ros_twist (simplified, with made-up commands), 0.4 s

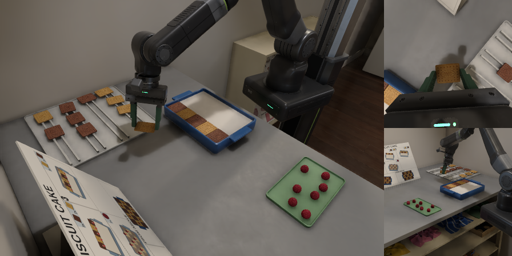R 698 52 936, 19 18 -97, 83 -56 5, 59. Base. Camera 885 628 1419, -40 -66 -64, -87 49 4

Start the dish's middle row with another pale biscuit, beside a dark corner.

twist: {linear: {x: -0.252, y: 0.083, z: 0.004}, angular: {x: -0.13, y: 0.01, z: 0.91}}
gripper: {position: 0.056}
cmd_vel: {linear: {x: 0.000, y: 0.000}, angular: {z: 0.000}}
